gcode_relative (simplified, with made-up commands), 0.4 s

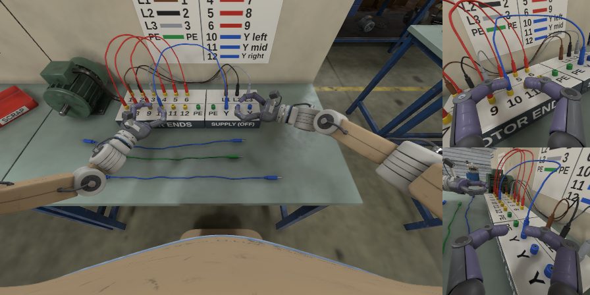R 557 -55 117, 41 91 -11, 91 -40 6, 23, tips 0 -20 130, 0 19 131. L 549 227 118, 92 -38 -2, -38 -91 -14, 22, tips 0 20 130, 0 -19 130. Base. Head 0 57. Camera 91 1 561, 54 0 -84, 0 -100 0

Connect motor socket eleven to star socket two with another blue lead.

T1 G91 G1 X-29.0 Y-14.8 Z1.6 A-7.1 B-0.6 C14.0 S22.7
T2 G91 G1 X-27.7 Y10.0 Z1.4 A13.8 B3.2 C-18.6 S22.6
